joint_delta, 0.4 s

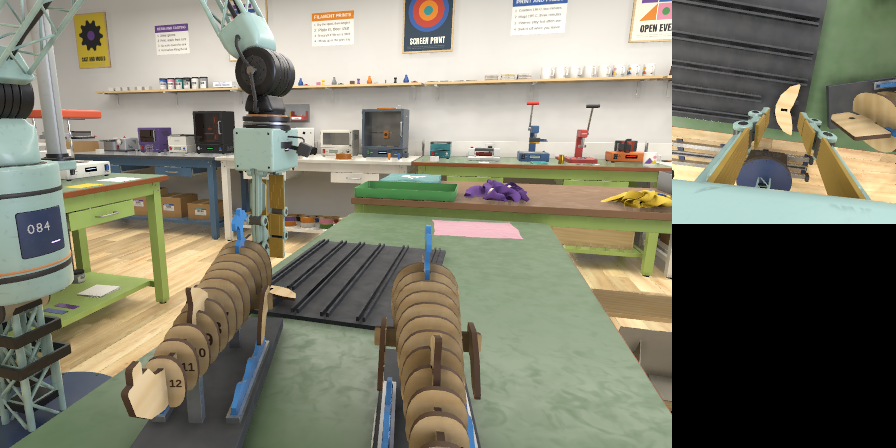R joints 5 48 101 -1 31 -4, 813 -65 114, -2 0 -100, 0 -100 0, 58. Torso joints 150. Camera 1202 -857 363, -29 93 -22, 95 30 0

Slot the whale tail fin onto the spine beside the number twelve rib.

R502529506509455491500
